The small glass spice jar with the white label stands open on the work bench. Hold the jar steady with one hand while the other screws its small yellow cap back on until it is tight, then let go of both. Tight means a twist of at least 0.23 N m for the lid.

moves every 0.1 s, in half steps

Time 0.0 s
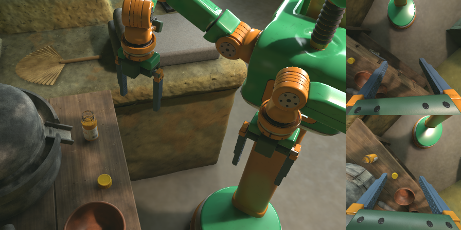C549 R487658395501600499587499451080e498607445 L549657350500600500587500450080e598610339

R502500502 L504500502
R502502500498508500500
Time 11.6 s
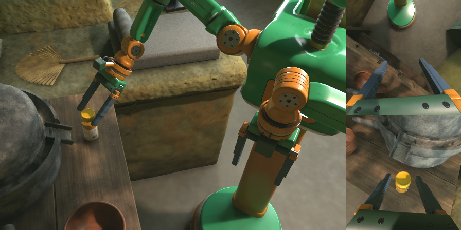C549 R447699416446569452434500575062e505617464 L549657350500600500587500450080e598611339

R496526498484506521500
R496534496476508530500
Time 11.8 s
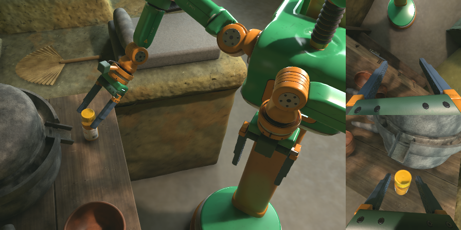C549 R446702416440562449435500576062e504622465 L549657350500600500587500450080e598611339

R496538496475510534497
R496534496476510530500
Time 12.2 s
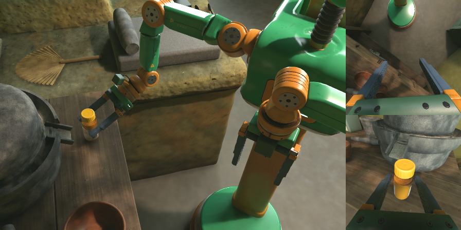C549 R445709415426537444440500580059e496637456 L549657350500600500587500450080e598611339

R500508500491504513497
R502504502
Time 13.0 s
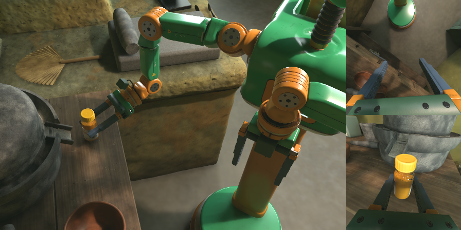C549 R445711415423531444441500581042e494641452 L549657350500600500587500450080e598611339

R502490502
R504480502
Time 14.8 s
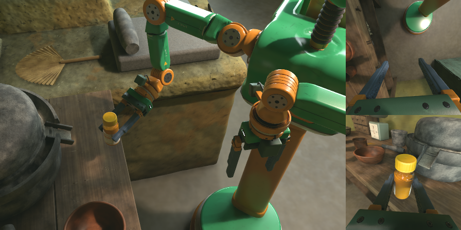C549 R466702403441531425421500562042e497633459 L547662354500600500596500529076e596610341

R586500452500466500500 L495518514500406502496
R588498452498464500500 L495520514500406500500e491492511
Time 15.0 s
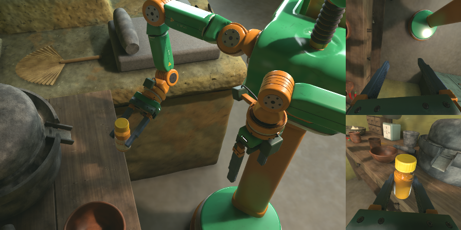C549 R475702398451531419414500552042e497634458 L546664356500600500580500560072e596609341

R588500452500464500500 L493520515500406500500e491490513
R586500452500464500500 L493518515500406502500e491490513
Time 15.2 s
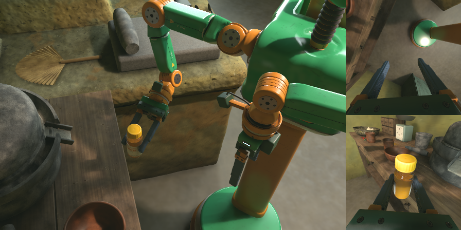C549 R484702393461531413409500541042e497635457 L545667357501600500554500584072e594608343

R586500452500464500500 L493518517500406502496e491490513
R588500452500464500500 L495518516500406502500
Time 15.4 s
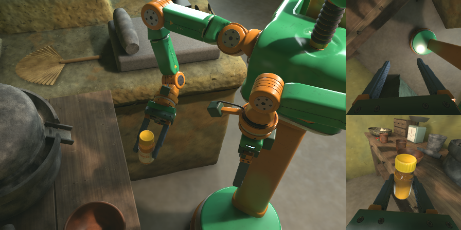C549 R493702388473531409404500529042e496636457 L544669359500600500521500598068e594607344

R588500454500466500500 L495518514500406502500
R588498454500466500500 L493518515500406502500
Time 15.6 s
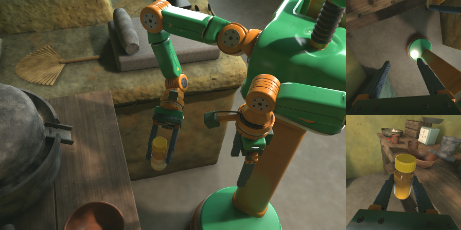C549 R502702383484531406401500517042e496637455 L543671360500600500486500599068e593606345

R589498456500464500500 L493518515500406502496
R587500458500464500500 L493518515500406502500
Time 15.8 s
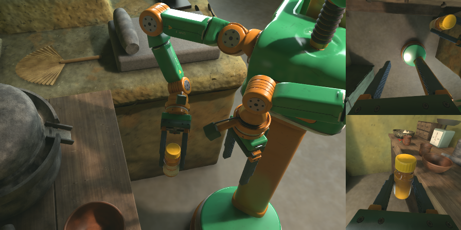C549 R511702378496531405400500504042e495639454 L542673362500600499452500588064e591605347

R589500458500466500500 L493518517502408500500
R589498456500466500500 L493518517502406500500
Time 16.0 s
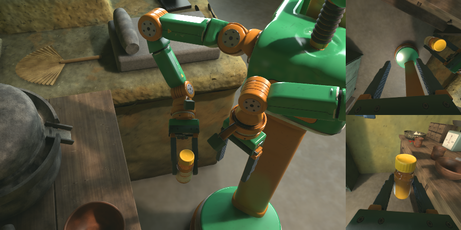C549 R520702374507531405400500492042e494642452 L541675364500600500425500566064e590605349

R589498456500464500500 L495518514500406502496
R585498461498466500500 L495518514500410502500e486488527
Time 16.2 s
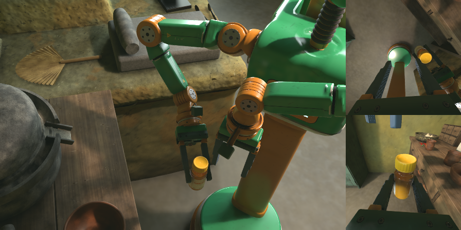C549 R529702369519531407402499479042e493644449 L540677365500600500407500536060e588604351

R579498465500470498500 L495516514500416500500
R560498475500476500500 L497510510500436500500
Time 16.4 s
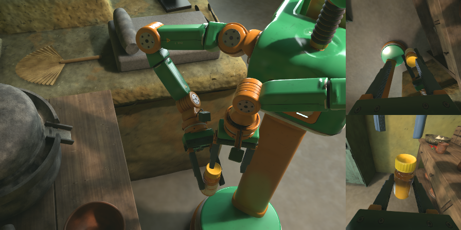C549 R537702365529531409405500470042e493648446 L539679367500600500400500507060e587603354

R541498484500484500500 L499506506500460502500
R521498492500492500500 L500504504500482502500
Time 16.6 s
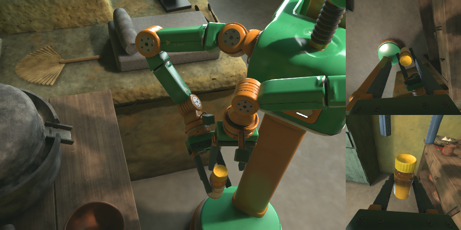C549 R540702364533531411406500465042e493649444 L539680367500600500400500495060e586602356

hold
L504500502500500500500
hold
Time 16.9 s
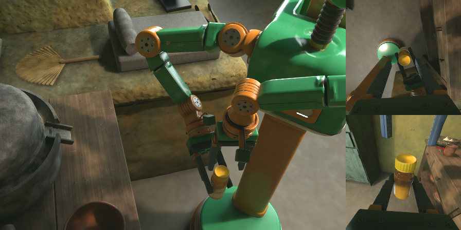C549 R540702364534531411406500465042e493649443 L539680367500600500400500495060e586602356

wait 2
R502500500
R502502500 L506498501
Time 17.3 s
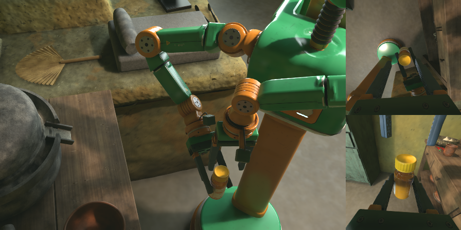C549 R540702364533531411406500465042e493649443 L539680367500600500400500495060e586602356

hold
hold
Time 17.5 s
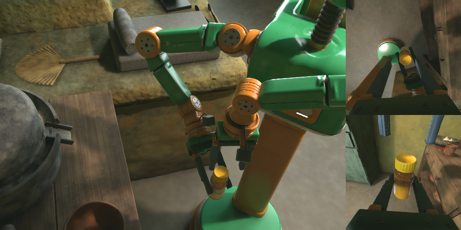C549 R540702364533531411406500465042e493649443 L539680367500600500400500495060e587602356

R504498500
hold
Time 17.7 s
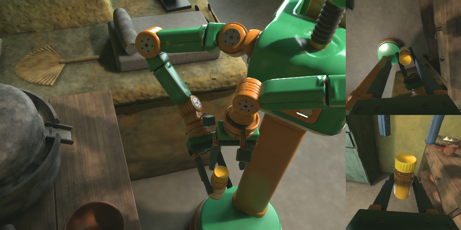C549 R540702364533531411406500465042e493649443 L539680367500600500400500495060e587602356

L500508502
L499518506
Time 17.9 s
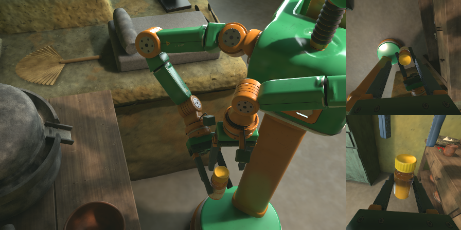C549 R540702364533531411406500465042e493649443 L539681367500600500400500495060e586602356

L497534508500500500494
L497548508e479532494
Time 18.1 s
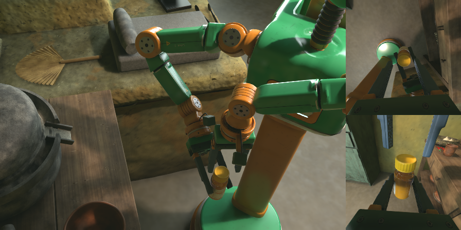C549 R540702364533531411406500465042e493649443 L538685368500600500400500495054e584604356

L499548506500500500500e483536487
L500532504e489526491
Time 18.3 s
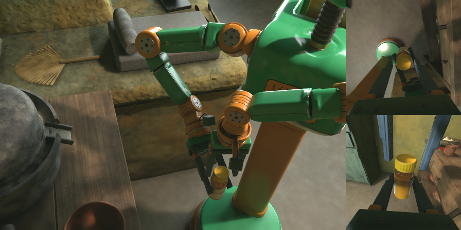C549 R540702364533531411406500465042e493649443 L538690369500600500400500495054e583608355

L502516500e496514494
hold
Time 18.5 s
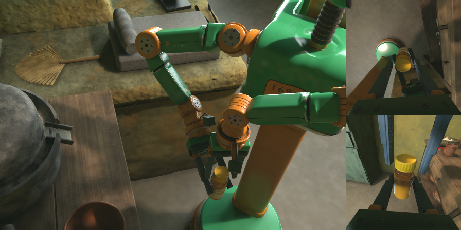C549 R540702364533531411406500465042e493649443 L538691369500600500400500495054e582609354

L504500502
hold
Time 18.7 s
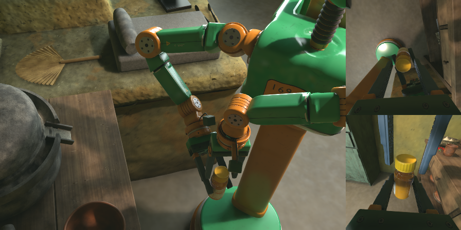C549 R540702364533531411406500465042e493649443 L538691369500600500400500495054e582610354

L502498502500500500475
hold
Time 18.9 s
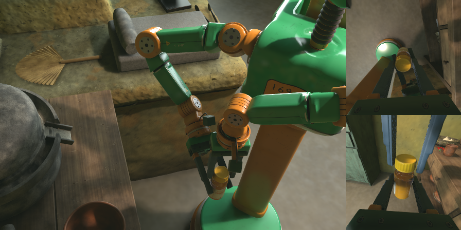C549 R540702364533531411406500465042e493649443 L538691369500600500400500495038e582609354

hold
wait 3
L504502500
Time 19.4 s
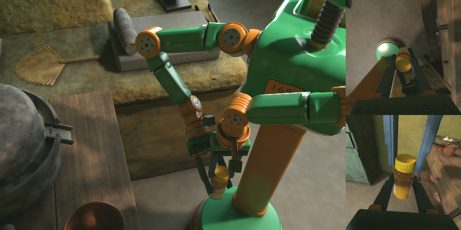C549 R540702364533531411406500465042e493649443 L538691369500600500400500495038e582609354

L504504500
L504504500500512500500
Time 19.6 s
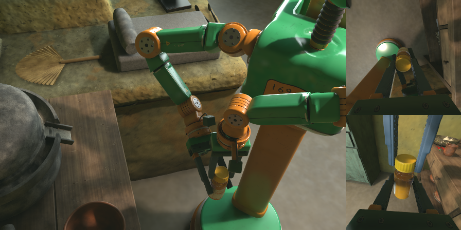C549 R540702364533531411406500465042e493649443 L538691369500600500400500495038e582610354

L504504502500534500500
L504502502500564500500
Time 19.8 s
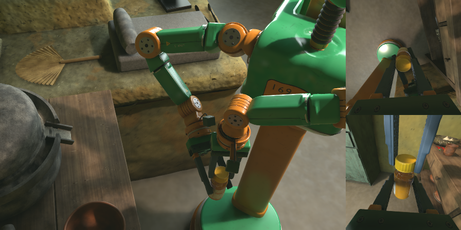C549 R540702364533531411406500465042e493649443 L538691369500600500400500506038e582610353

L504502502500590500500
L504502500500606500500
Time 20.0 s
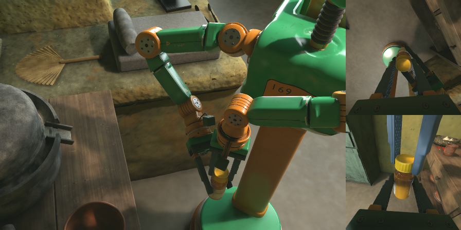C549 R540702364533531411406500465042e493649443 L538691369500600500407500538038e582612352

L504502500500612500500
L504502502500612498500
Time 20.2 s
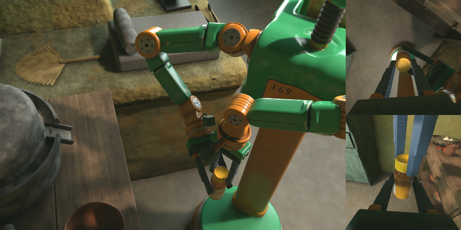C549 R540702364534531411406500465042e493649443 L538691369500600500430500572038e583614350

L502504502500612498500
L502502502500612500500
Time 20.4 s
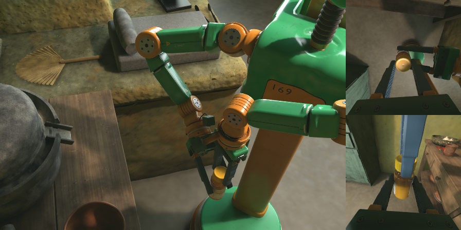C549 R540702364534530411406501465042e493649443 L538691369500600500465500594038e583616349

L504502502500614500500
L504502502500614498500
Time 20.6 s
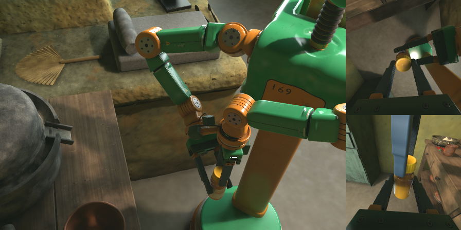C549 R540702364534530411406500465042e493649443 L538691369500600500507500600038e583617348

L504502502502612498500
L502502502502612498500
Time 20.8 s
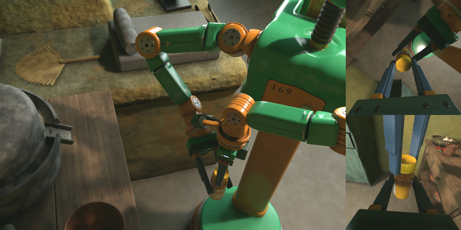C549 R540702364534530411406500465042e493649443 L538691369500600500546500589038e583619347

L504502502500612500500
L504502504502612500500
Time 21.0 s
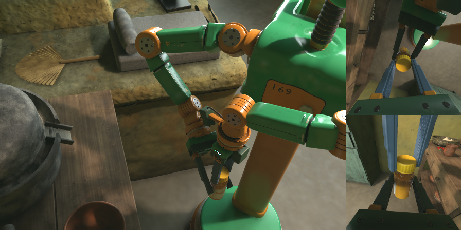C549 R540702364534530411406500465042e493649443 L538691369499600500578501562038e583621346

L504502504502614498500
L504502504500614498500
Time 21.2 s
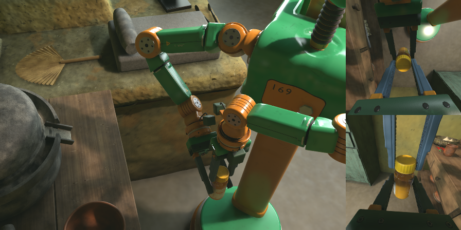C549 R540702364534530411406500465042e493649443 L538691369500600500597500525038e583622346

L504502504500612498500
L504502504502612498500
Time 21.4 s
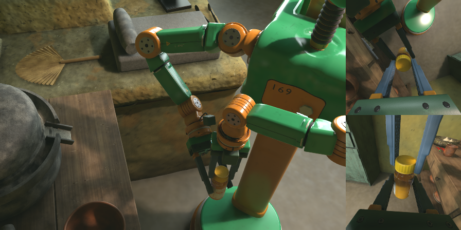C549 R540702364534530411406500465042e493650443 L538691369500600500599500484038e583624345

L504502502502614498500
L506502501500608500500
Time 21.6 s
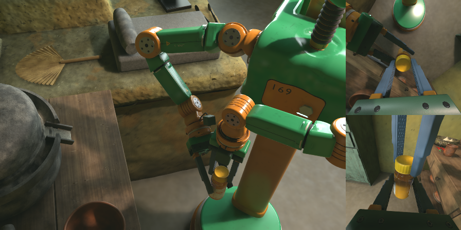C549 R540702364534531411406500465042e493649443 L537691369500600500584500445038e583625345

L506502501500598500500
L506502503500584498500
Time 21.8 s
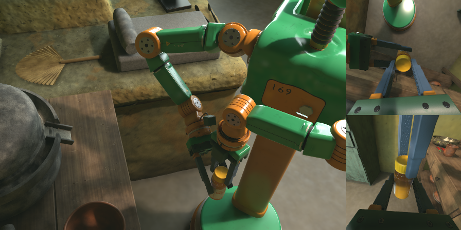C549 R540702364534531411407499464042e493649443 L537691369499600500558500419038e583626345

L506502503500570498500
L506502501500556498500
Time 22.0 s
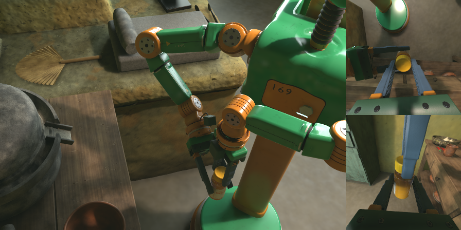C549 R540702364533531411406499465042e493650443 L537691369500600500535500407038e583626345

L506500501500544498500
L506500501500530500500
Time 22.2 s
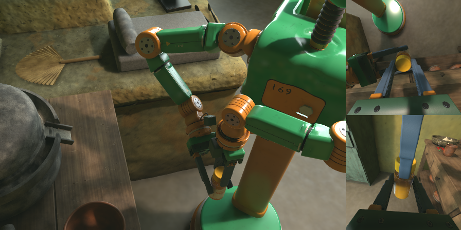C549 R540702364533531411406499465042e493650443 L537691369500600500520500402038e583627345

hold
L508502501500506498500
